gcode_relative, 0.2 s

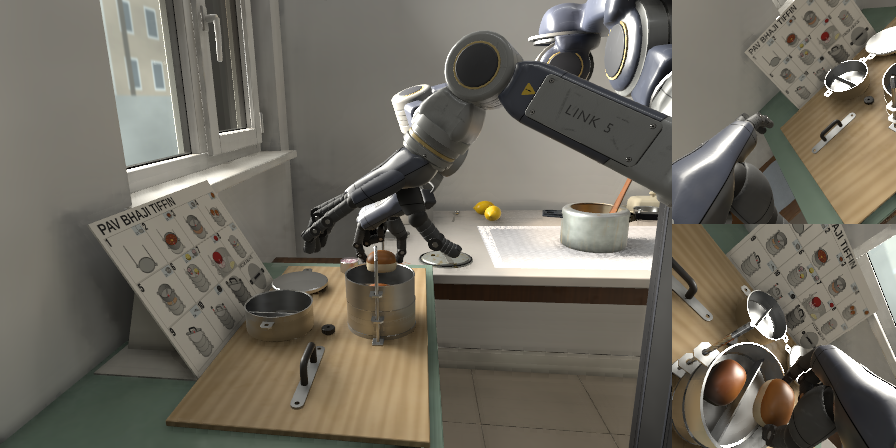R 434 -28 138, 0 -28 -96, 100 0 0, 35, tips 15 11 124, 15 77 125, 6 45 63, -10 43 56, -22 41 51. L 401 290 245, 0 0 -100, -99 17 0, 96, tips 15 36 106, 21 -130 107, 4 -131 108, -13 -131 104, -31 -125 83. Base. Camera 354 830 429, 18 -95 -25, -98 -18 -5

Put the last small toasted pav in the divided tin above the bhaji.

T1 G91 G1 X-0.3 Y-0.7 Z-7.6 A0.0 B0.0 C-0.2 S19.4
